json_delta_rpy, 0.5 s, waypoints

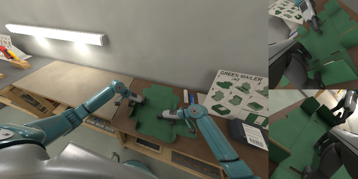R 434 -85 6, 1 2 -100, 11 99 2, 36, tips 15 12 112, 15 83 114, 6 43 74. L 460 120 43, 2 -4 -100, -34 94 -5, 29, tips 16 -17 107, 16 -78 108, 6 -44 74. Base. Head 19 47. Camera 126 25 587, 65 22 -73, 32 -95 0

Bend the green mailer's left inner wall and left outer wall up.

{"right": {"position": {"x": -0.9, "y": -0.2, "z": -13.9}, "rotation": {"roll": -0.9, "pitch": 0.7, "yaw": 0.2}, "grip": 0.41, "thumb": {"thumb_x": -2.3, "thumb_y": 0.6, "thumb_z": 0.2}, "index": {"index_x": -1.0, "index_y": 7.7, "index_z": 2.2}, "middle": {"middle_x": 0.0, "middle_y": 0.4, "middle_z": 0.2}}, "left": {"position": {"x": 7.8, "y": 6.7, "z": -2.5}, "rotation": {"roll": 3.2, "pitch": 1.6, "yaw": -1.8}, "grip": 0.27, "thumb": {"thumb_x": -0.1, "thumb_y": 0.0, "thumb_z": -0.5}, "index": {"index_x": 0.7, "index_y": 8.3, "index_z": 0.1}, "middle": {"middle_x": 0.0, "middle_y": 0.2, "middle_z": -0.7}}}
